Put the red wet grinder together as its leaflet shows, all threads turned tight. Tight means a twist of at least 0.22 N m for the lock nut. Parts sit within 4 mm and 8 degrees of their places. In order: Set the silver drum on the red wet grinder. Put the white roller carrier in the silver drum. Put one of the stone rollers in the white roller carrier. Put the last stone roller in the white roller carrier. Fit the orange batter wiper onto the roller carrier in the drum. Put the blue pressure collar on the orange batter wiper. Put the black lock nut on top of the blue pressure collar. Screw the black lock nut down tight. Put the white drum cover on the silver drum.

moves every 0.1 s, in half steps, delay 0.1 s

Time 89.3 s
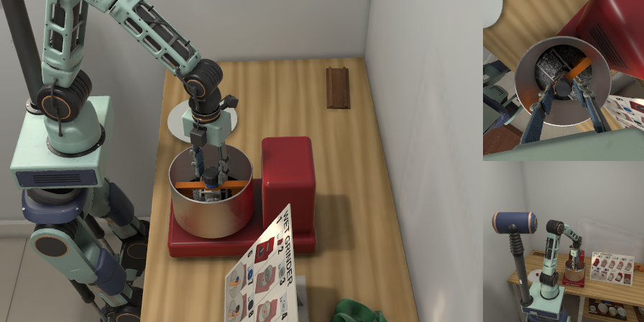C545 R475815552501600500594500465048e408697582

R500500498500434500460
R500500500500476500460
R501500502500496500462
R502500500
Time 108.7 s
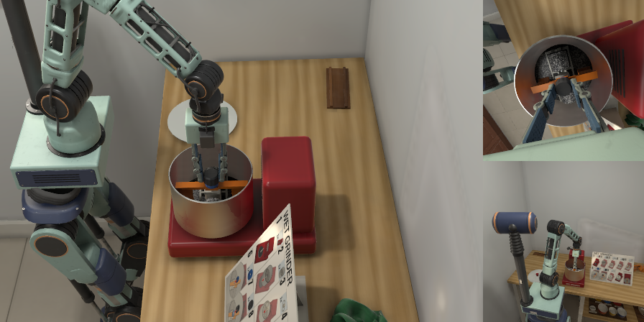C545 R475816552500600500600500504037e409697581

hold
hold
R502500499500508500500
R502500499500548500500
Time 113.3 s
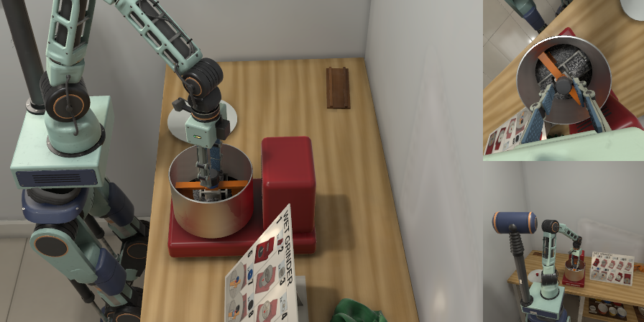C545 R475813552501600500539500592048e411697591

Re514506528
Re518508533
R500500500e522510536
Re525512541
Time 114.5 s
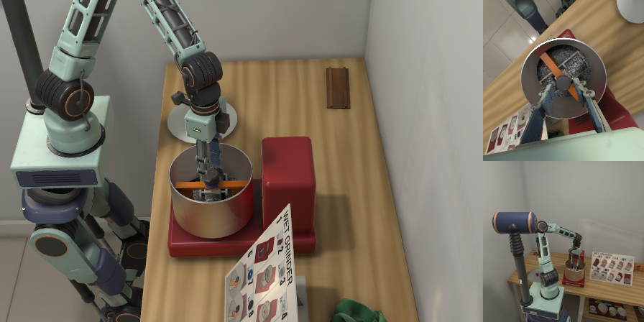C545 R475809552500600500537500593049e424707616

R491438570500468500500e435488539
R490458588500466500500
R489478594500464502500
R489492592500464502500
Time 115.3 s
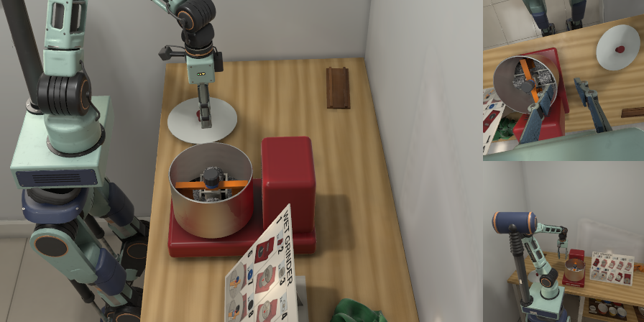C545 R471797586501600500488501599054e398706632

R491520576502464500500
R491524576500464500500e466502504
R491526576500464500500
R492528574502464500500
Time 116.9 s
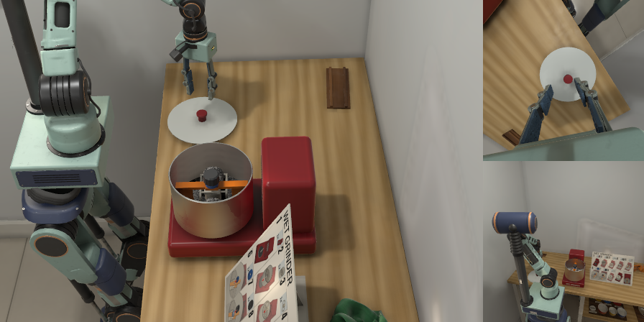C545 R462832648500600500406500535054e391712643

R500554510500488498500
R500532502
R500512500502498500500
R500502498
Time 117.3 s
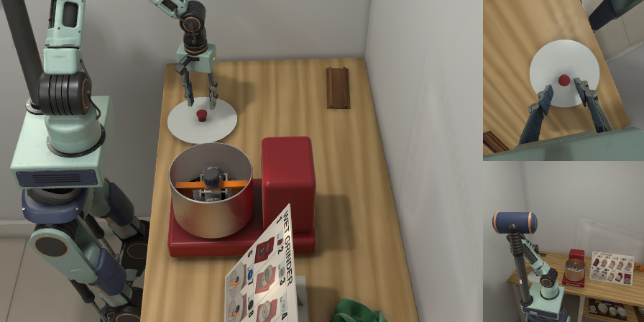C545 R462844652501600500403501525054e396716648

hold
hold
R498514500
R496528499500502500500
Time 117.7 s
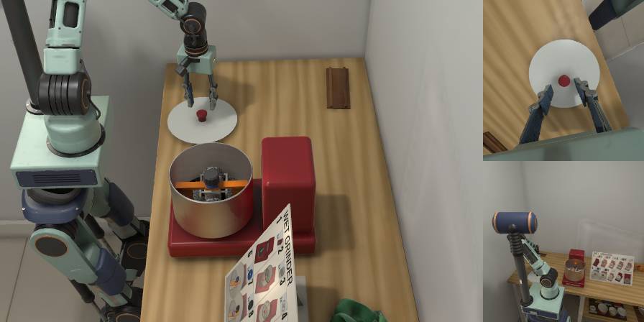C545 R462845651500600501403500524054e397716648

R496536499e514520520
R499538498e516522520
R500530498
R500520500
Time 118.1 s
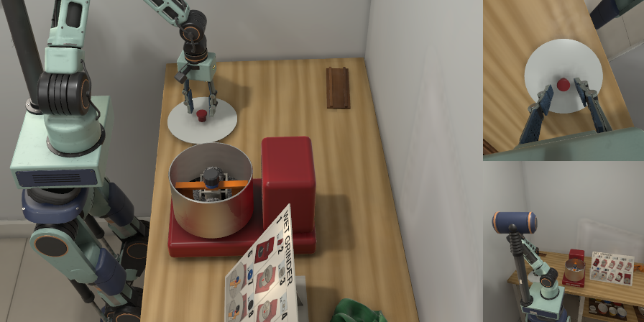C545 R461852651500600500403500525054e399720651

R498510500
hold
R500500500
hold
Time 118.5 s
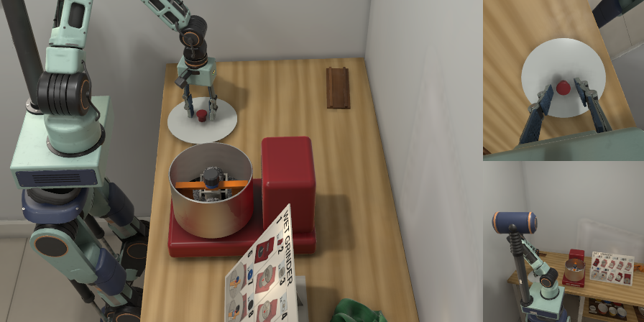C545 R461854651500600500403500525054e401721652

R502500500500500502460
R502500500500500502460
R500500500500500500460
R498500500500500500460
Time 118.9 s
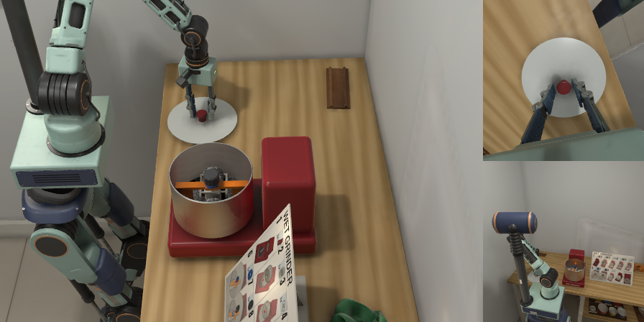C545 R462854651500600500403499525036e401721652

R498500500500500500469
hold
hold
hold
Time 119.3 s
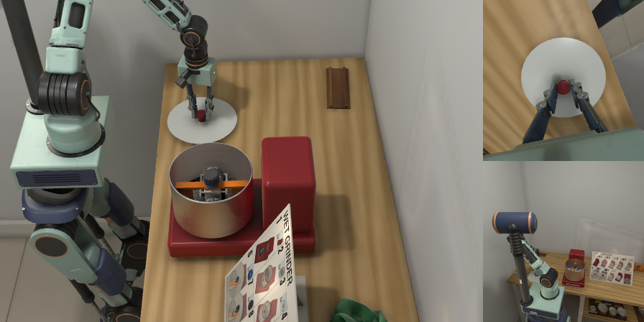C545 R461854651500600500403500525030e401721652

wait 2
Re509490488
Re527476467
Re539468452
Re542470449
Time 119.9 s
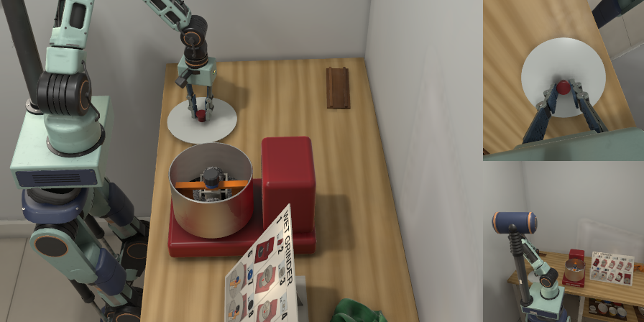C545 R461854651500600500403500525030e403719649

R500502498e541474450
Re540478454
Re538482456
Re538486456
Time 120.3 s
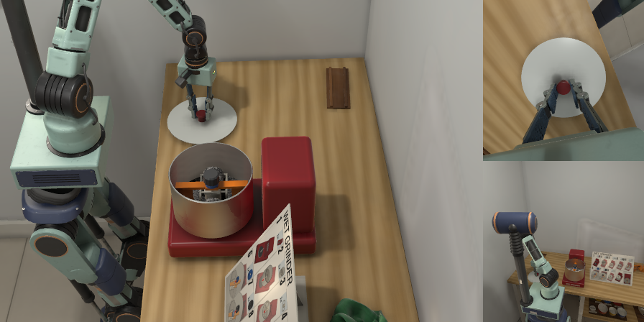C545 R461854651500600500403500525030e412713639

R498502500e535490459
Re532490461
R498484500
R500460498
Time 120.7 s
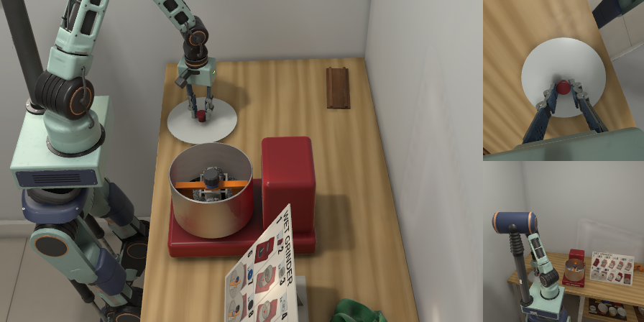C545 R461854651500600500403500525030e419711631

R503432486e473466452
R508412469e465458434
R510406451e459458426
R511410441500500502500
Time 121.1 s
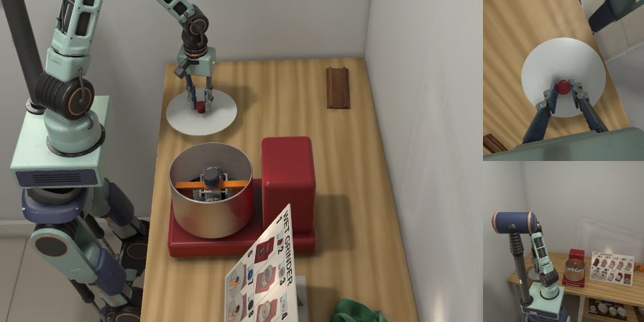C545 R462841648501600501403500525030e413704620

R513416431
R514420427
R513424423
R512428418
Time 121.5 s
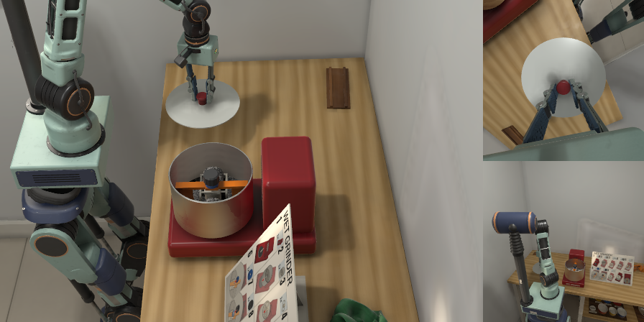C545 R465822634500600501403500525030e404697604

R513430415
R513434413
R512440410
R511444408
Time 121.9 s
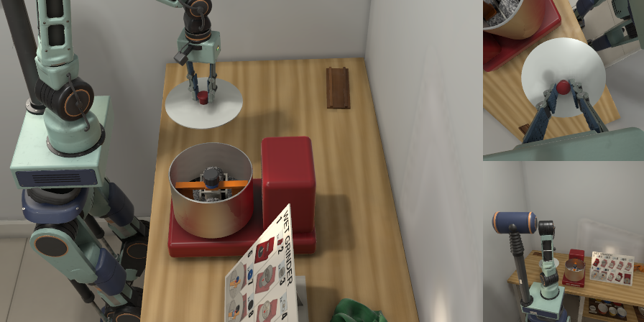C545 R468807616500600501403500525030e395694592

R512448404
R510452402
R511458400
R509464397
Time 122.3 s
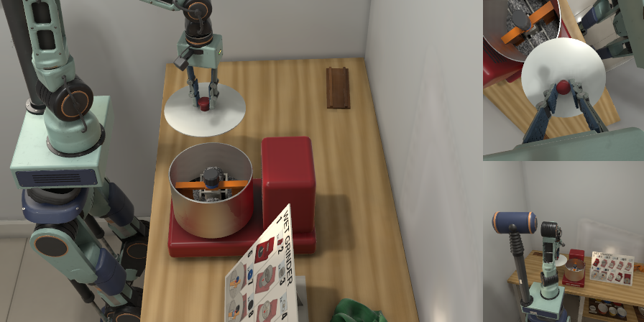C545 R470796595500600501403500525030e389694585

R510470395
R508478393
R510496393
R512512396
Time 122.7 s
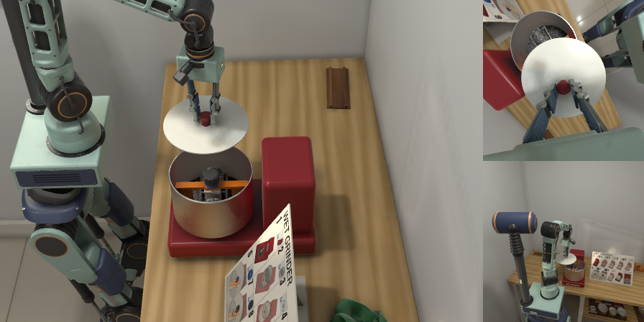C545 R472789572500600501403500525030e389694584

R510532412
R508550436
R504552466
R502540490
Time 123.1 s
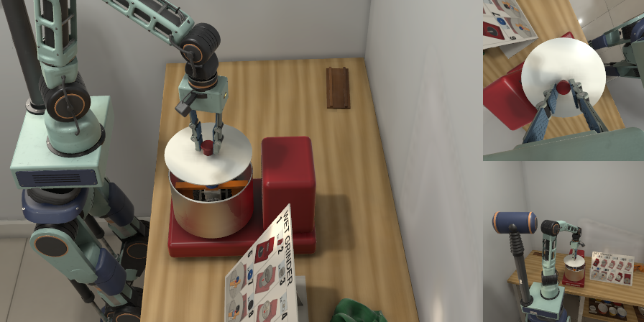C545 R474796553500600501403500525030e400695588

R500524500
hold
hold
hold
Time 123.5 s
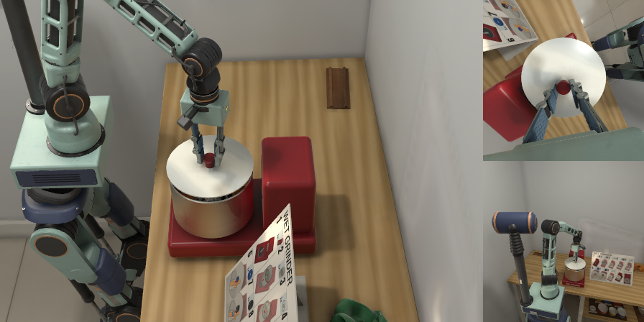C545 R474802552500600500403500525030e404695589

hold
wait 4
R502510499500500498500
R502520499
R500522500
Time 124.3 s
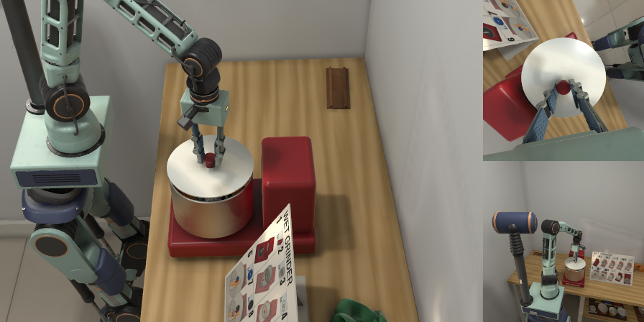C545 R475803552501600500403501525030e404695589

R500518500
hold
R500504500
R500500500
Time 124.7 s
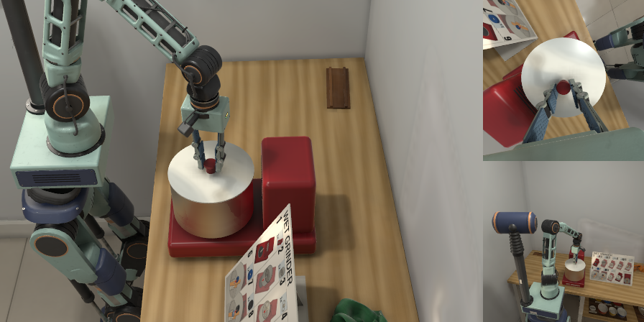C545 R475806552501600500403501525030e406696590

hold
R500500500500500500522
hold
hold
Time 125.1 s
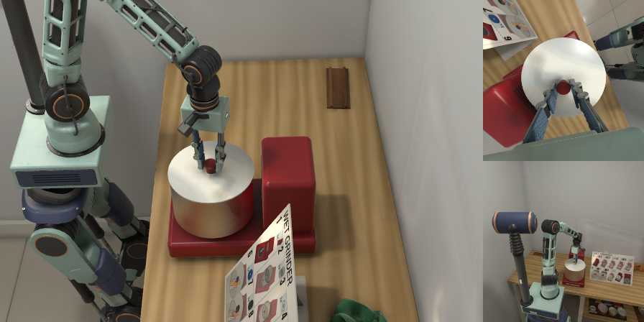C545 R475807552501600500403501525035e406696590

hold
hold
hold
R500496500
R500478500
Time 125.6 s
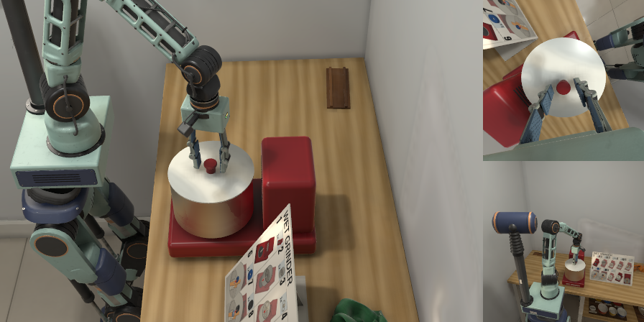C545 R475806552501600500403501525052e406696590

R500458500
R500436500
R500420500
R500416500
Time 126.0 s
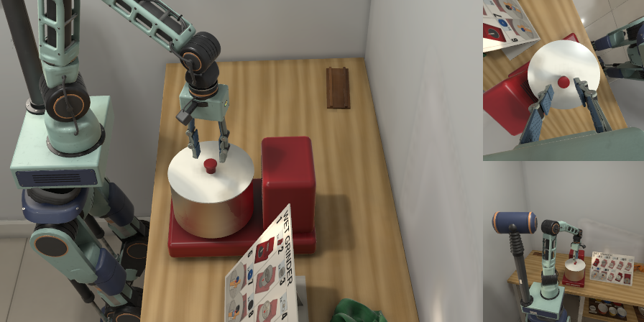C545 R475796552501600500403501525052e401695588

R500422500
R502440500
R500458500
R500480500
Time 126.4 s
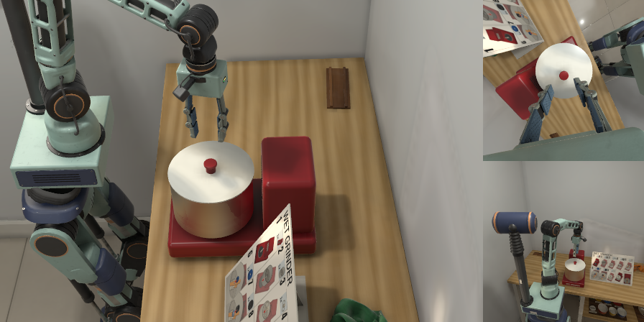C545 R475781552501600500403501525052e395694586

R500494500
hold
hold
hold
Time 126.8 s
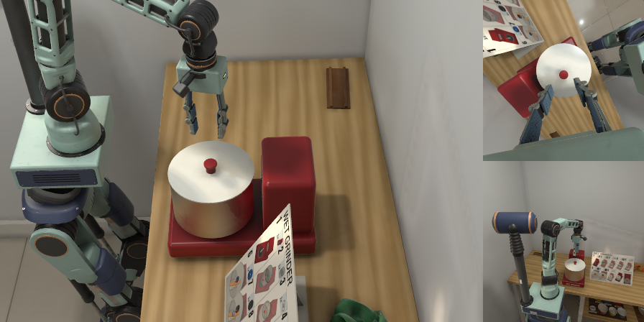C545 R475779552501600500403501525052e395694586

hold
hold
hold
hold
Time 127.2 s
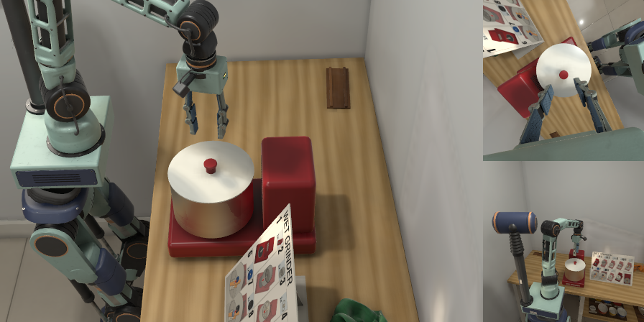C545 R475779552501600500403501525052e395694586

hold
hold
hold
hold
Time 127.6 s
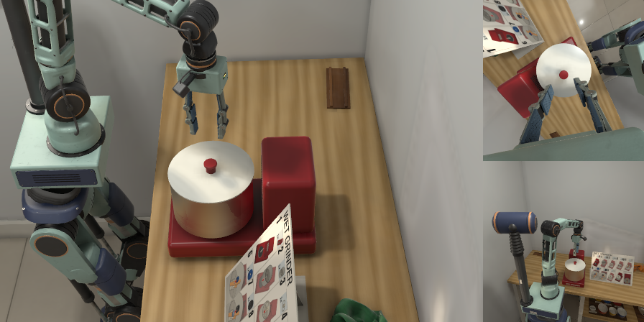C545 R475779552501600500403501525052e395694586

done
